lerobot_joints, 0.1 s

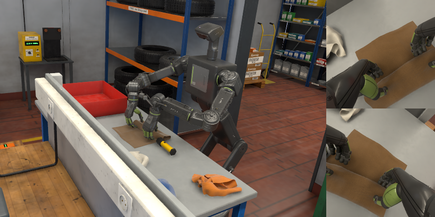R joints 61 26 -64 88 65 -91 54, 473 -70 885, -54 12 -83, 84 8 -54, 35, tips 15 22 125, 21 71 126, 4 72 126, -12 73 122, -28 75 110. L joints 57 28 -60 94 62 -94 65, 460 79 884, -52 -22 -82, -83 -7 55, 35, tips 15 -22 124, 21 -72 126, 4 -72 125, -12 -73 122, -28 -74 109. Torso joints 432. Base. Camera 1341 1493 1670, -52 -78 -36, -85 53 8
{"right_j1.pos": 61.4, "right_j2.pos": 25.6, "right_j3.pos": -64.0, "right_j4.pos": 87.8, "right_j5.pos": 65.1, "right_j6.pos": -91.2, "right_j7.pos": 54.1, "right_grip.pos": 36, "right_thumb_x.pos": 15.1, "right_thumb_y.pos": 21.6, "right_thumb_z.pos": 124.7, "right_index_x.pos": 20.8, "right_index_y.pos": 71.5, "right_index_z.pos": 125.8, "right_middle_x.pos": 3.5, "right_middle_y.pos": 71.7, "right_middle_z.pos": 125.5, "right_ring_x.pos": -12.4, "right_ring_y.pos": 72.5, "right_ring_z.pos": 121.9, "right_little_x.pos": -27.7, "right_little_y.pos": 74.7, "right_little_z.pos": 109.6, "left_j1.pos": 57.3, "left_j2.pos": 28.0, "left_j3.pos": -60.0, "left_j4.pos": 93.5, "left_j5.pos": 62.1, "left_j6.pos": -94.1, "left_j7.pos": 65.2, "left_grip.pos": 36, "left_thumb_x.pos": 15.1, "left_thumb_y.pos": -22.1, "left_thumb_z.pos": 124.5, "left_index_x.pos": 20.6, "left_index_y.pos": -71.8, "left_index_z.pos": 125.8, "left_middle_x.pos": 3.8, "left_middle_y.pos": -72.0, "left_middle_z.pos": 125.0, "left_ring_x.pos": -12.2, "left_ring_y.pos": -72.7, "left_ring_z.pos": 121.8, "left_little_x.pos": -27.6, "left_little_y.pos": -74.3, "left_little_z.pos": 109.4, "t1.pos": 432.3, "forward.pos": 0.0, "left.pos": 0.0, "turn_left.pos": 0.0}

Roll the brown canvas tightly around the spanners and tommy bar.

{"right_j1.pos": 61.4, "right_j2.pos": 25.7, "right_j3.pos": -64.0, "right_j4.pos": 87.8, "right_j5.pos": 65.1, "right_j6.pos": -91.2, "right_j7.pos": 54.1, "right_grip.pos": 37, "right_thumb_x.pos": 15.2, "right_thumb_y.pos": 21.6, "right_thumb_z.pos": 125.0, "right_index_x.pos": 20.7, "right_index_y.pos": 71.7, "right_index_z.pos": 125.8, "right_middle_x.pos": 3.5, "right_middle_y.pos": 71.9, "right_middle_z.pos": 125.6, "right_ring_x.pos": -12.4, "right_ring_y.pos": 72.6, "right_ring_z.pos": 121.8, "right_little_x.pos": -27.7, "right_little_y.pos": 74.8, "right_little_z.pos": 109.6, "left_j1.pos": 57.4, "left_j2.pos": 28.2, "left_j3.pos": -59.9, "left_j4.pos": 92.9, "left_j5.pos": 62.2, "left_j6.pos": -93.8, "left_j7.pos": 64.4, "left_grip.pos": 36, "left_thumb_x.pos": 15.3, "left_thumb_y.pos": -21.8, "left_thumb_z.pos": 124.8, "left_index_x.pos": 20.6, "left_index_y.pos": -71.9, "left_index_z.pos": 125.8, "left_middle_x.pos": 3.8, "left_middle_y.pos": -72.0, "left_middle_z.pos": 125.8, "left_ring_x.pos": -12.2, "left_ring_y.pos": -72.8, "left_ring_z.pos": 121.8, "left_little_x.pos": -27.6, "left_little_y.pos": -74.5, "left_little_z.pos": 109.4, "t1.pos": 432.3, "forward.pos": 0.0, "left.pos": 0.0, "turn_left.pos": 0.0}
